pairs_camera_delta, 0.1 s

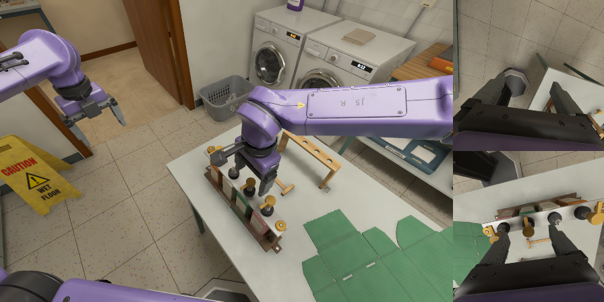R 64 67 499, 0 62 78, -58 -63 51, 80. L -342 -58 549, 0 62 78, 69 -56 45, 94. Base. Camera 649, 0 -62 -78

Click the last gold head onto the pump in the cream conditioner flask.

R: position x=+0 y=-18 z=-24 rotation rx=+0.0 ry=+0.0 rz=+0.0 grip=+10 | L: position x=+0 y=+0 z=+0 | base forward=+0 left=+0 turn_left=+0.0
